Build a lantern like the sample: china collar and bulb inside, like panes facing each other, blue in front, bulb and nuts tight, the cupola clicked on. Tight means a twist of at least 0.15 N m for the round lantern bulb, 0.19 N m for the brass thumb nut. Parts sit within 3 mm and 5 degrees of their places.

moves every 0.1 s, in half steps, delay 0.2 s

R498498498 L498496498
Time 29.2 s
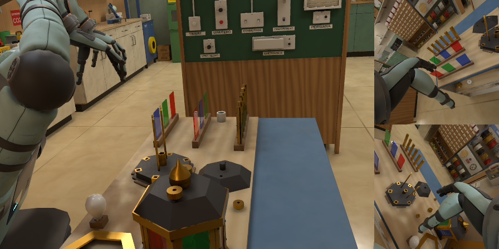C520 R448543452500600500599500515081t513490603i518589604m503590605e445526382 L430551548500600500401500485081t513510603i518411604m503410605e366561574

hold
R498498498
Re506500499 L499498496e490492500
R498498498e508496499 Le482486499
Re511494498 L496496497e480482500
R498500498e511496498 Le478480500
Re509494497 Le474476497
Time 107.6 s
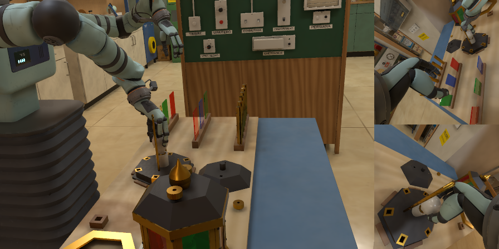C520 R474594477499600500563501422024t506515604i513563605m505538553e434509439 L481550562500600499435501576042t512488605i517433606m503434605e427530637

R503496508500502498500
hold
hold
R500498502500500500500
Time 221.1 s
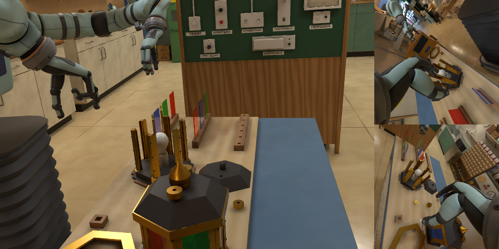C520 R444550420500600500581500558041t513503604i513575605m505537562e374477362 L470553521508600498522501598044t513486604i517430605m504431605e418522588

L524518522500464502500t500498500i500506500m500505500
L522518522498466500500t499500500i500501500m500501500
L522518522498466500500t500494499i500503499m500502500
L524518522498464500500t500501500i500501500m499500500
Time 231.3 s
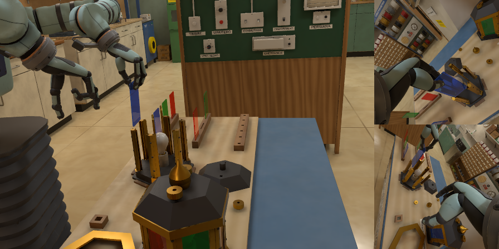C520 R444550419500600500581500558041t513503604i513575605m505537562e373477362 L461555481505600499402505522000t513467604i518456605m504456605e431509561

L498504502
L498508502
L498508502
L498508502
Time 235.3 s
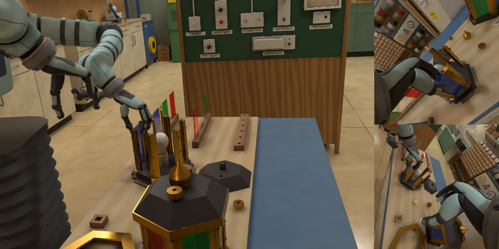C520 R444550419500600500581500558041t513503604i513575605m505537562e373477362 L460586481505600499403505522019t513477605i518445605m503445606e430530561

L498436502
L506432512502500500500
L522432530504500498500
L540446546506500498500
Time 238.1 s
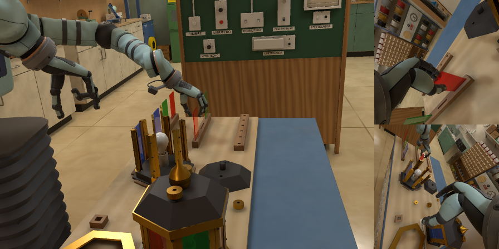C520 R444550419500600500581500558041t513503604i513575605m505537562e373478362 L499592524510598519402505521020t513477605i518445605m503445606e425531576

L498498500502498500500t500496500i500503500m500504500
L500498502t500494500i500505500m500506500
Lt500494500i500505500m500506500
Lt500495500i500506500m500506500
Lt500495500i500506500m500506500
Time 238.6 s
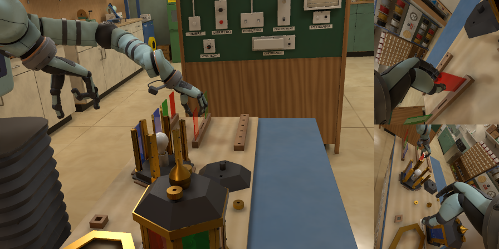C520 R444550419500600500581500558041t513503604i513575605m505537562e373478362 L499592524509598520402505520014t513474605i518447606m503448606e425531575

Lt500495500i500506500m500506500
Lt500495500i500506500m500505500
Lt500497499i500502499m500502499
Lt501492497i499504498m500503498
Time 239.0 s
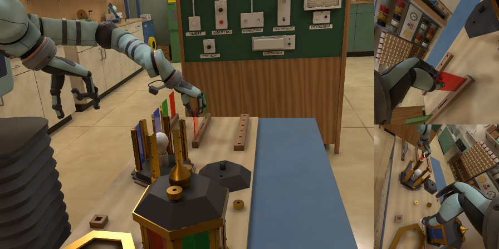C520 R444550419500600500581500558041t513503604i513575605m505537562e373478362 L499592524509598520402505520002t513468605i518454606m503455606e425531575

Lt501487495i499507497m500504497
Lt501486494i499508496m501505497
Lt501486494i499509496m501506497
Lt501486495
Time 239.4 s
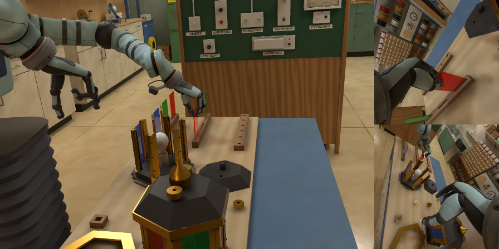C520 R444550419500600500581500558041t513503604i513575605m505537562e373478362 L499592524509598520402505520000t513467605i517456605m503455606e425531575

hold
L498494500
L498482500
L498468500
L498462502
L496460502
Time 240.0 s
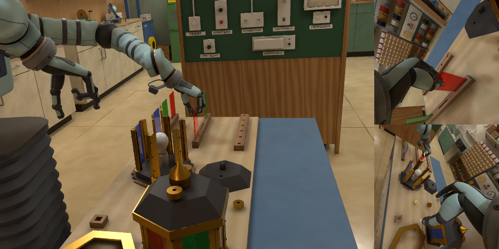C520 R444550419500600500581500558041t513503604i513575605m505537562e373478362 L499591524509598520402505520000t513467604i517456605m504456606e425530575

L496450500
L498436500
L496424496500504500500
L492420492500508500500e500454504
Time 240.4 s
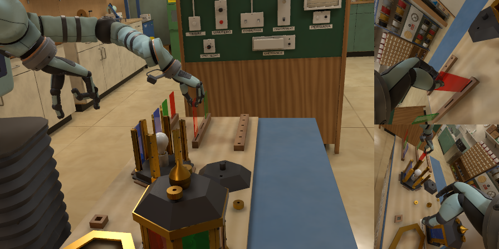C520 R444550419500600500581500558041t513503604i513575605m505537562e373478362 L499582524509598520402505520000t513466604i517456605m504456606e425526577

L486422484500518500500
L480428474500528502500
L478440468500534502500
L478450468500536500500
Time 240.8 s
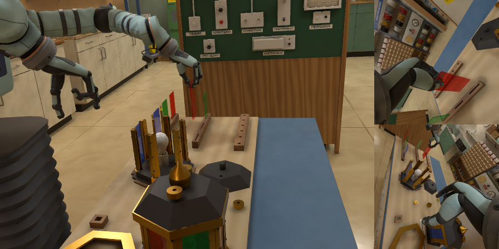C520 R444550419500600500581500558041t513503604i513575605m505537562e373477362 L498566521511597519404506528000t513466604i517456605m504456605e425516579

L476458468498534500500
L476462470498534500500
L476464470500534500500
L478468468500534502500
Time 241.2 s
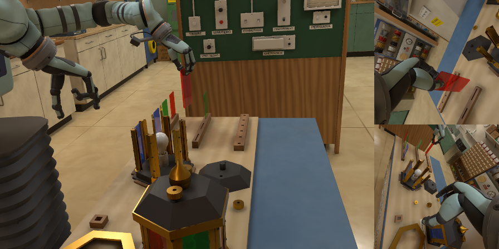C520 R444550419500600500581500558041t513503604i513575605m505537562e373477362 L493555514515598516414505551000t513466604i517456605m504456605e424512580

L478470468500534502500
L478472468498534500500
L476474470498536500500
L476474470500536500500
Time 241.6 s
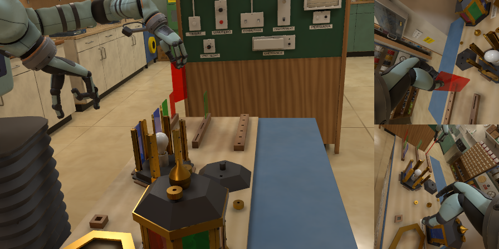C520 R444550419500600500581500558041t513503604i513575605m505537562e373477362 L489548507519598512431505572000t513466604i517456605m504456605e424510580

L476476468500534500500
L478478468500534500500
L478478470500534502500
L478480470500534502500
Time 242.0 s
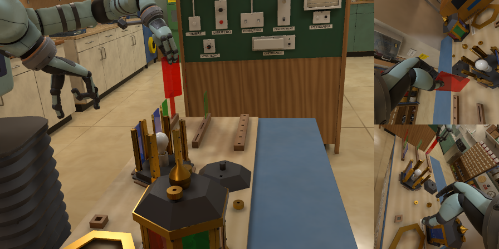C520 R444550420500600500581500558041t513503604i513575605m505537562e373477362 L484543499521597506452505588000t513466604i517456605m504456605e424510578

L478482470498534500500
L476482470498534500500
L476482470500534500500
L478486468500534500500
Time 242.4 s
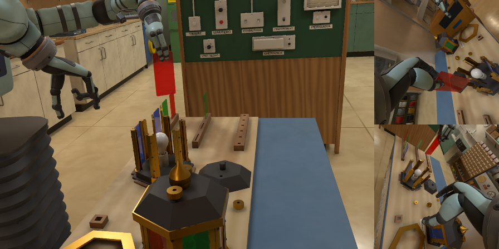C520 R444550419500600500581500558041t513503604i513575605m505537562e373477362 L480540492522598500477505597000t513466604i517456605m504456605e426511574

L478486468500534500500
L478488470500534500500
L478490470500534500500
L476492470500534500500
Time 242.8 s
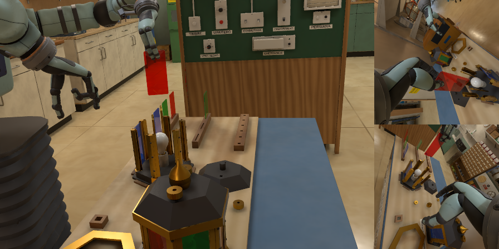C520 R444550419500600500581500558041t513503604i513575605m505537562e373477362 L475537485521598495503505600000t513466604i517456605m504456605e429512568

L476494470500534500500
L478496470500534500500
L478498470498534500500
L478502470498534500500
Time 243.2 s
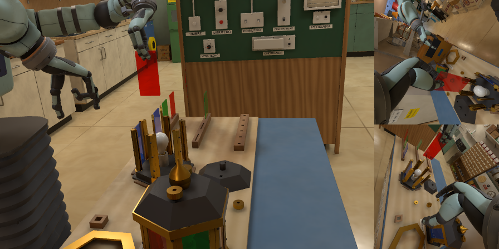C520 R444550419500600500581500558041t513503604i513575605m505537562e373477362 L471536478519598490529504596000t513466604i517456605m504456605e431513561

L478510470500534500500
L480520472500534500500
L482536478500528500500
L486550484500520500500
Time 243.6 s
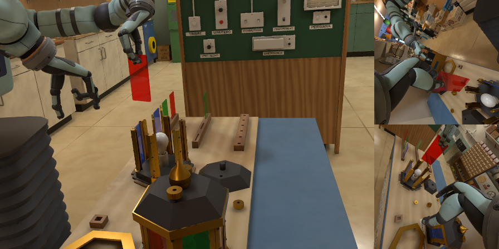C520 R444550419500600500581500558041t513503604i513575605m505537562e373477362 L466537470515598485553505585000t513466604i517456605m504456605e433515552

L492550494e502524488
L496544500
L496538504500500498500
L496530504
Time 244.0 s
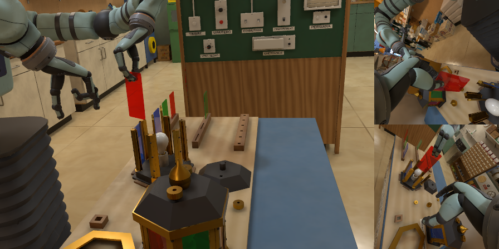C520 R444550419500600500581500558041t513503604i513575605m505537562e373477362 L464547466512598483565505576000t513466604i517456605m504456605e434520546

L498516502
hold
hold
hold
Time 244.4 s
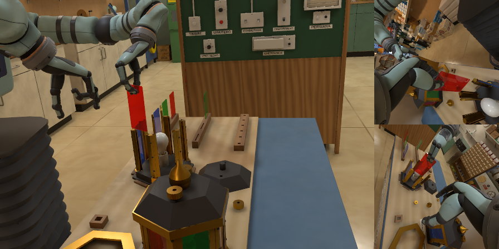C520 R444550419500600500581500558041t513503604i513575605m505537562e373478362 L464554466513598483565505575000t513466604i517456605m504456605e433524547

L498498504500504500500
L500500506500506500500
L500500506500508500500
L500500506500508500500
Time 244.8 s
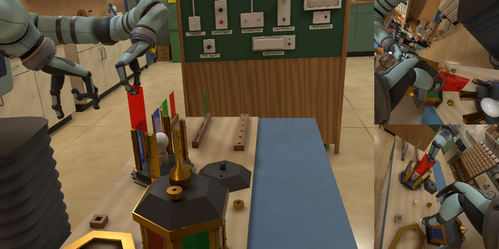C520 R444550419500600500581500558041t513503604i513575605m505537562e373478362 L464554466513598483566505575000t513466604i517456605m504456605e433524547

L500500506500508500500
L500498504500506500500
L500498504
hold
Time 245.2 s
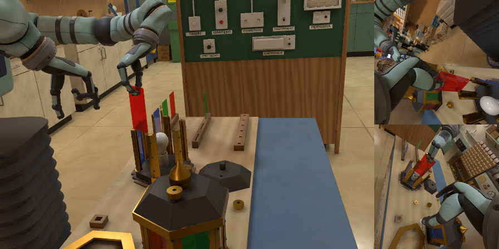C520 R444550419500600500581500558041t513503604i513575605m505537562e373478362 L464555467511598482571505571000t513466604i517456605m504456605e433525545

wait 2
L496496502500502500500
hold
L498498502
L498502502
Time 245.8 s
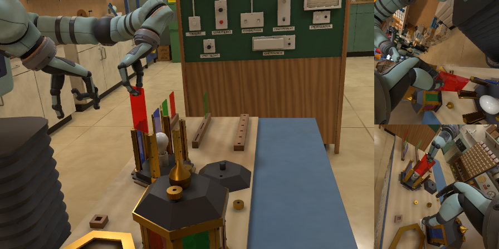C520 R444550419500600500581500558041t513503604i513575605m505537562e373478362 L464555467511598482572505569000t513466604i517456605m504456605e433525544

L496506502
L496508502
L498508502
L498506502
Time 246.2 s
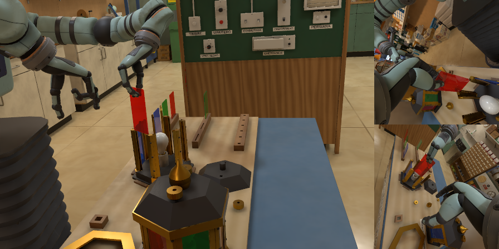C520 R444550419500600500581500558041t513503604i513575605m505537562e373478362 L464556467511598482572505569000t513466604i517456605m504456605e433525544

L498506502
L498508502
L498506504
Lt500486494i501508497
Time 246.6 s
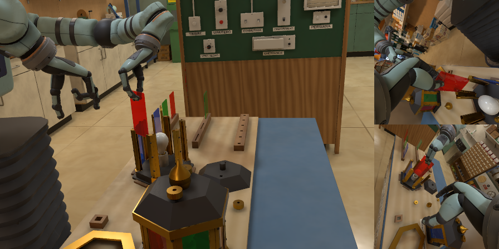C520 R444550419500600500581500558041t513503604i513575605m505537562e373478362 L464559467511598482572505569000t513466604i517456605m504456605e433527544

hold
L496496502
hold
Li499507497
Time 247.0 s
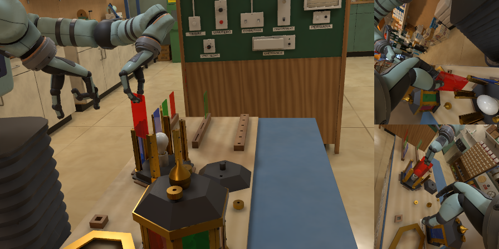C520 R444550419500600500581500558041t513503604i513575605m505537562e373478362 L465560467511598482572505569000t513466604i518456605m504456606e433527544

hold
L498506502
L496522502
L496536502
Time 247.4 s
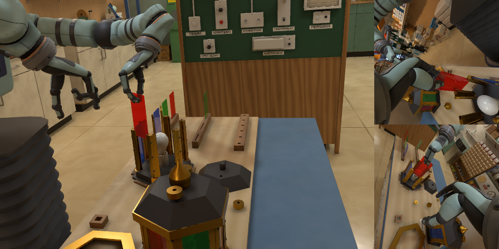C520 R444550419500600500581500558041t513503604i513575605m505537562e373478362 L464560467511598482572505569000t513466604i519456605m504456606e433527544

L496542504
L496544504
L498544502
L498546502
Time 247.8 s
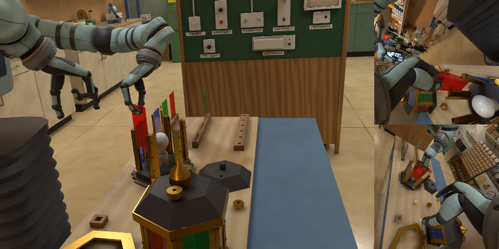C520 R444550419500600500581500558041t513503604i513575605m505537562e373478362 L464569467511598482572505569000t513466604i519456605m504456606e432532544

L496548502
L496544502
L498538504
L498528504t501486495m500506497
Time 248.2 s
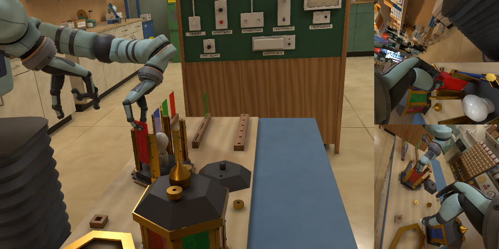C520 R444550419500600500581500558041t513503604i513575605m505537562e373478362 L464580467510598482572505569000t513466604i519456605m504456606e431538543

L496518502
L498508502
L498502502
hold
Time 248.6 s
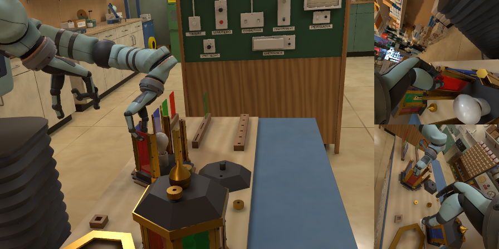C520 R444550419500600500581500558041t513503604i513575605m505537562e373478362 L464586467511598482572505569000t513466604i519456605m504456606e429542543

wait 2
Lt501493498i499504499m500503499
Lt500501500i500501500m500501500
Li500499500m500499500
Lt500501500i500498500m500498500
Lt500501500i500497500m500497500
Lt500502500i500497500m500497500
Lt500508500i500492500m500491500
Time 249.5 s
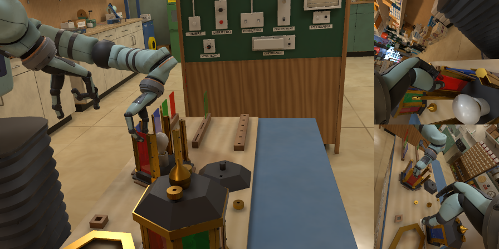C520 R444550419500600500581500558041t513503604i513575605m505537562e373478362 L464586467511598482572505569002t513469605i519454606m503454606e429542542

Li499492500
hold
hold
hold
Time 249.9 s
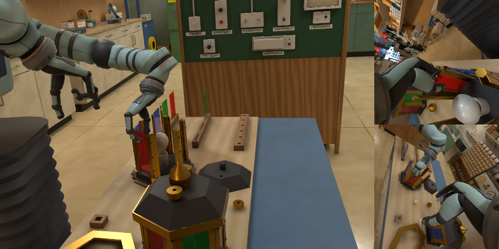C520 R444550419500600500581500558041t513503604i513575605m505537562e373478362 L464586467511598482572505569017t513475605i518446605m503446606e429543542

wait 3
L498484502
L498464502
L498444502
L498432504e512460508
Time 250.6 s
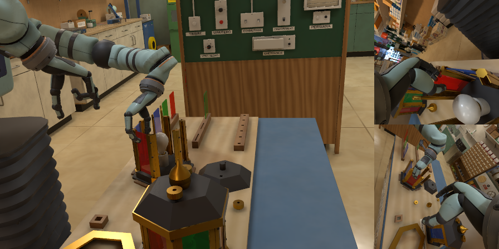C520 R444550419500600500581500558041t513503604i513575605m505537562e373478362 L464585467511598482572505569019t513476605i518444606m503445606e429542543

L502430516500494500500
L510434534502482502500
L518448550504472506500
L522466558504468506500
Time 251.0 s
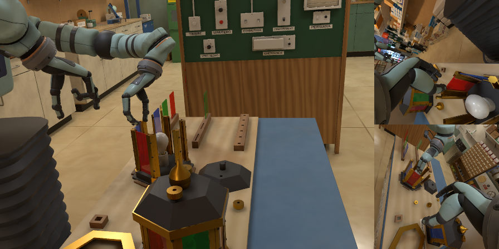C520 R444550419500600500581500558041t513503604i513575605m505537562e373478362 L465572468511598482571504571019t513476605i518444606m503445606e432535546

L522480558502466506500
L522488558502466506500
L524494560504466506500
L524496560502466506500
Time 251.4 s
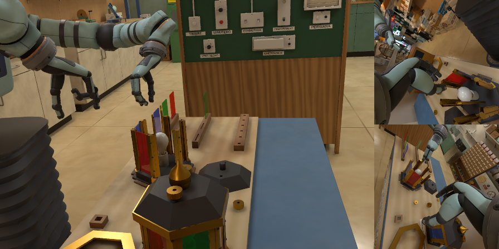C520 R444550419500600500581500558041t513503604i513575605m505537562e373478362 L469564480511599488552505585019t513476605i518444606m503445606e431530557

L522498560502466506500
L522500560502466506500
L522500560502466506500
L524502560500466506500
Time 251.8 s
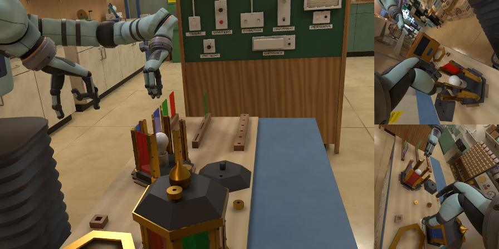C520 R444550419500600500581500558041t513503604i513575605m505537562e373478362 L475564493509599492528505596019t513476605i518444606m503445606e428529568

L524504558500466508500
L524504560500466508500e484490532
L524506560500466506500
L522508560500466506500
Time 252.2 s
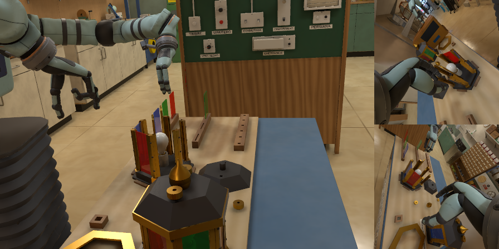C520 R444550420500600500581500558041t513503604i513575605m505537562e373478362 L480565506505600495502505600019t513476605i518444606m503445606e425529576

L522508560500464506500
L524508560498464506500
L524508560498466506500
L524510562498466506500
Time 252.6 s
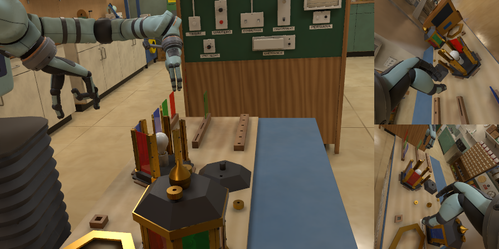C520 R444550420500600500581500558041t513503604i513575605m505537562e373478362 L486567519501600495475505597019t513476605i518444606m503445606e421528583

L522510560498466504500
L522510560498466504500
L522512558496466504500
L524514560496466504500
